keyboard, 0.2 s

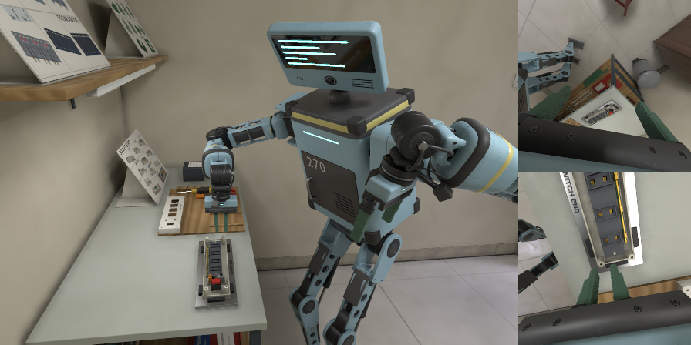R -126 635 1114, -1 100 0, -99 -1 -12, 20. L 242 352 639, -17 97 19, -74 0 -67, 110. Base. Camera 715, 1 35 94, 100 -2 0

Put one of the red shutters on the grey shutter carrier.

R> d3 w47
